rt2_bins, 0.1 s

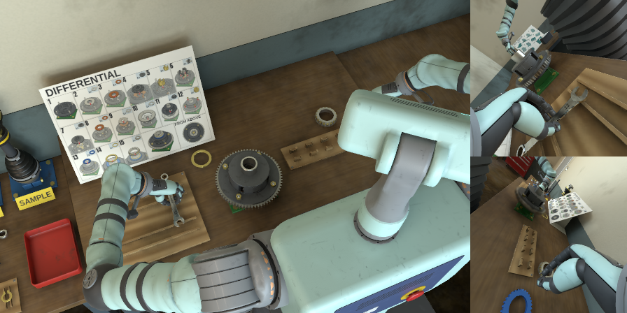R 418 -348 133, 1 2 -100, 50 86 2, 0, tips 13 30 105, 14 48 105, 5 37 63. L 412 269 39, -3 -6 -100, 2 100 -6, 10, tips 13 -28 104, 17 -50 105, 3 -51 105. Base. Camera -173 298 1180, 49 -18 -85, -37 -93 -1

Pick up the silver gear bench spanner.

0 128 128 128 128 128 128 255 128 128 128 128 128 128 128 128 128 128 124 135 128 128 128 255 128 128 128 128 128 128 128 128 128 128 128 128
